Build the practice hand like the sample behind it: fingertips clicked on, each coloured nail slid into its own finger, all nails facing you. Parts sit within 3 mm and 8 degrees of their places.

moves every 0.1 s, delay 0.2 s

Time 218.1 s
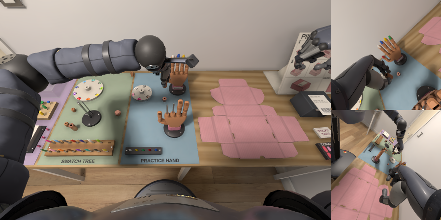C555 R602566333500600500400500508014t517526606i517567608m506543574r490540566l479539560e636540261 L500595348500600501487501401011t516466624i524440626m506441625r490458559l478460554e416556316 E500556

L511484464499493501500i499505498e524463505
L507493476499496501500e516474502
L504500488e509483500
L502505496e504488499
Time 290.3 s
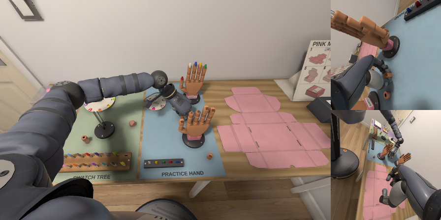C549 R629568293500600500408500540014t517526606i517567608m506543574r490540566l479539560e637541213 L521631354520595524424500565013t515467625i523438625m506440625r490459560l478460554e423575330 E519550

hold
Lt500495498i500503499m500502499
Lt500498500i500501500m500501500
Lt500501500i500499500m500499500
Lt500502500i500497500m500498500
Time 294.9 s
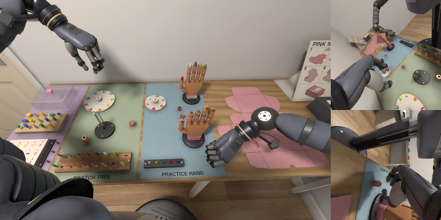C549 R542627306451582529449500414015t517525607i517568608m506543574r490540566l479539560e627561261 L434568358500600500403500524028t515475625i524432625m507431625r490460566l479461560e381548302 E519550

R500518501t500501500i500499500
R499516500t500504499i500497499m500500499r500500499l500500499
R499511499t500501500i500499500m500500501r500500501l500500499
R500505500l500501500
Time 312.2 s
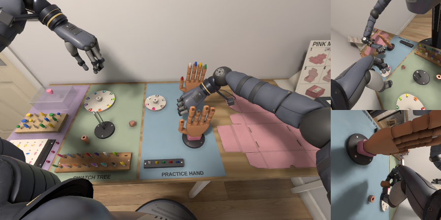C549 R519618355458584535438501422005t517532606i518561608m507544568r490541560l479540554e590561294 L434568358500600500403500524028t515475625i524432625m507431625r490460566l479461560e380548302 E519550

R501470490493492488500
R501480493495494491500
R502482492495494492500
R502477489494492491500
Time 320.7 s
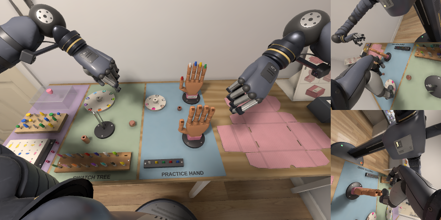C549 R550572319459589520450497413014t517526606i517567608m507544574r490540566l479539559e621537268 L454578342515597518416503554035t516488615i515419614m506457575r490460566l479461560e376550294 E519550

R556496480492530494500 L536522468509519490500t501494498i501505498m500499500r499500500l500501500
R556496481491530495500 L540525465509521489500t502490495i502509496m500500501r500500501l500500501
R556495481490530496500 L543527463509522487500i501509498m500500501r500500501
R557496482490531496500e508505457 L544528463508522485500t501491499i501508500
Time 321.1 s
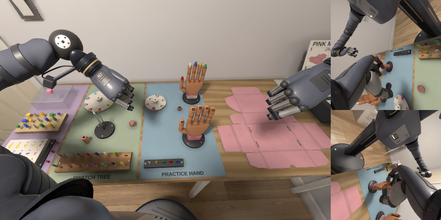C549 R576571310480595525416496445014t517526606i517567608m507544574r490540566l479539559e633536244 L468587330532591525433504574028t516483609i516424609m506457573r490460565l479461559e376551294 E519550

R557496482490531497500e505505461 L543529464507523484500
R556496482490531498500e503506466 L543529464507523484500t500495500i500505500
R556496483489530499500e501506472 L543530465506523485500t500501500i500501499l500500499
R552497484490527499500e500504478 L538532469505520486500t499505500i500502500m500500499r500500498l500500498e529528527
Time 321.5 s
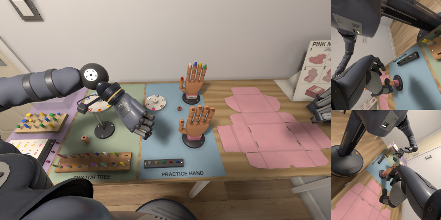C549 R601570302494598517401496490014t517526606i517567608m507544574r490540566l479539559e637539225 L489599314558579520462504592012t517472606i518434608m506457574r490460566l479461560e381557302 E519550

R544498486492523499500 L531534475504516488500t500499500m500499500r500500499l501500500
R531497490494517499500 L519535485503510493500t500501500i500501500
R518497494496510499500 L507534493501504497500t500499499m500500499l500500499
R508499498499504499500 L501525499t500499500i500501500m500500501r500500501l499500500
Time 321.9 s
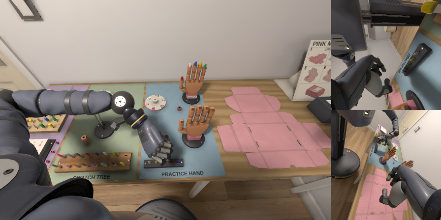C549 R623568294499600503405498531014t517526606i517567608m507544574r490540566l479539559e637541214 L506612300577564506492501600012t517473606i518436608m506457574r490460565l479461559e392569313 E519550

R502500500500501500500 L499517500500500500500t500499500i500502500m500500499r500500499l500500499
R500500500 L499510500m500500499
L500505500m500500501r500500501l501500501
L500502501t500499500m500500501r500499500l501500500
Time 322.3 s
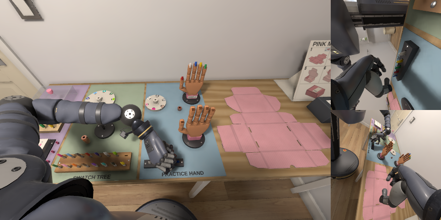C549 R629568293500600500408500540014t517526606i517567608m507544574r490540566l479539559e638542213 L508624298579561503495500600010t517471606i518437608m506457574r490460566l478461559e395576313 E519550

Lt500498500i500499500r500500501l500500501
Lt500499500i500501500r500500499l500500499
L500500500t500499500i500499500r500500501l500500501
hold
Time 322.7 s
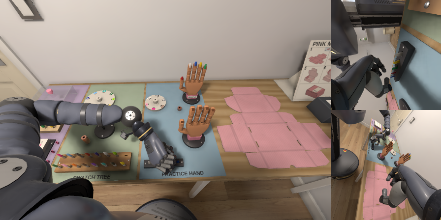C549 R629568293500600500408500540014t517526606i517567608m507544574r490540566l479539559e637542213 L508625298579561504495500600008t517469606i518437608m506457574r490460566l479461559e396576313 E519550

hold
L500505500
L500510500i500501500
L500513500
L500512499e502502501
hold
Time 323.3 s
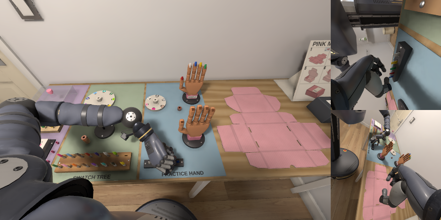C549 R629568293500600500408500540014t517526606i517567608m507544574r490540566l479539559e637542213 L508627299579561504495500600008t517469606i518437608m506457574r490460566l479461560e396577313 E519550

L500502500
hold
L499500500t501495500i501505500
hold
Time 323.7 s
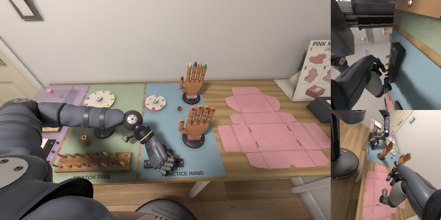C549 R629568293500600500408500540014t517526606i517567608m507544574r490540566l479539559e637542213 L508631298579561504495500600007t517469606i518438608m506457574r490460566l479461560e396578313 E519550

Lt500496500i500505500
Lt500498500i500505500
Li501505500
Lt500498500i501505500
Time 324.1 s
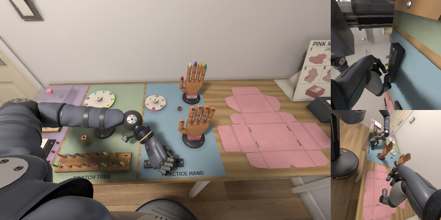C549 R629568293500600500408500540014t517526606i517567608m507544574r490540566l479539559e637542213 L508631298579562504495500600000t518465606i519442608m506457574r490460566l479461560e396578313 E519550

Lt500497500i500504499
Lt500497500
Lt500501499
Lt500501499m500500499r500500498l500500499
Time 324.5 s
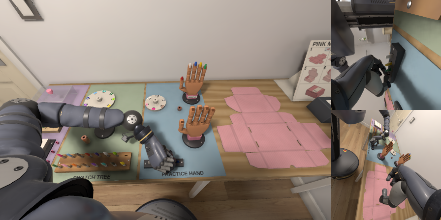C549 R629568293500600500408500540014t517526606i517567608m507544574r490540566l479539559e637542213 L508631298579562504495500600000t518463607i519447608m506457574r490460566l479461560e396578313 E519550

Lm500500498l500500498
Lt500499499i500502499r500500498
hold
L500498500t500499500m500500499r500500499l500500499
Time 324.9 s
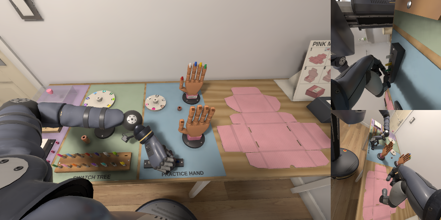C549 R629568293500600500408500540014t517526606i517567608m507544574r490540566l479539559e637542213 L508631298579562504495500600000t517464606i519448608m506457573r490460565l479461559e396578313 E519550

L500496500
L500493500
L500491500
L500487500
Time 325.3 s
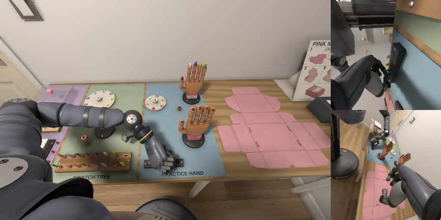C549 R629568293500600500408500540014t517526606i517567608m507544574r490540566l479539559e637542213 L508630298579561504495500600000t517464606i519448608m506457571r490460564l478461558e396577313 E519550

L500481500
L501473503
L503466509499500500500
L507461520498499500500e505484510
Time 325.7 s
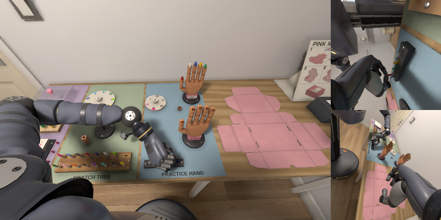C549 R629568293500600500408500540014t517526606i517567608m507544574r490540566l479539559e637542213 L508622298579562504495500600000t517464606i519449608m506457571r490460564l478461558e395574314 E519550

L512458532497498500500
L515457540495498500500
L516459542494497500500
L514466537494496500500
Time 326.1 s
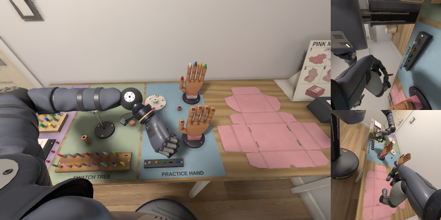C549 R629568293500600500408500540014t517526606i517567608m507544574r490540566l479539559e637542213 L511607307579562503494503600000t517464606i519449608m506457571r490460564l478461558e397569317 E519550

L511475527494496499500
L507486517494497499500i500501500e508497506
L504495509494496499500
L502502505495496499500t500498499
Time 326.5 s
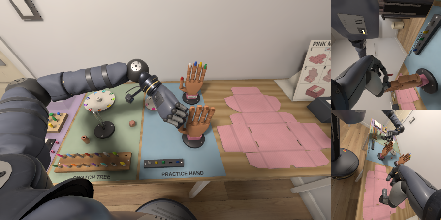C549 R629568293500600500408500540014t517526606i517567608m507544574r490540566l479539559e637542213 L517592322579562501489512599000t517464606i519449608m506457571r490460564l478461557e404567323 E519550

L501507502
L500507500
L500505500
L500503500
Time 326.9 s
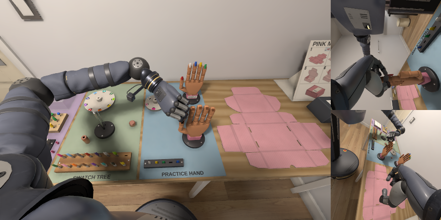C549 R629568293500600500408500540014t517526606i517567608m507544574r490540566l479539559e637542213 L518592325579561500485519597000t517463606i519449608m506457571r490460564l478461557e405568324 E519550

hold
hold
hold
hold
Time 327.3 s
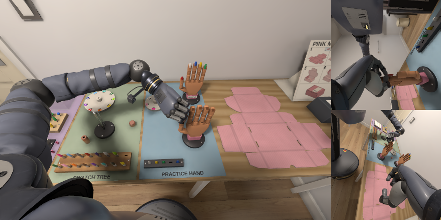C549 R629568293500600500408500540014t517526606i517567608m507544574r490540566l479539559e637542213 L518594325579561500485519597000t517463606i519449608m506457571r490460564l478461557e405568323 E519550

hold
L499501498501505500500
L499503497501510500500
L500505497501510500500
L501506498502507500500
L500507499501504500500
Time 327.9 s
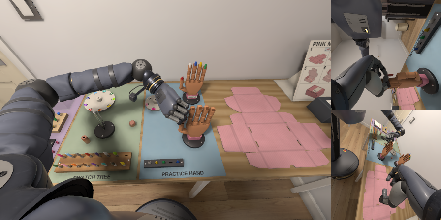C549 R629568293500600500408500540014t517526606i517567608m507544574r490540566l479539559e637542213 L518595324579561494494518598000t517463606i519449608m506457571r490460564l478461557e407569325 E519550

L499507501
L499507501
L500507501
L501506501499500500500
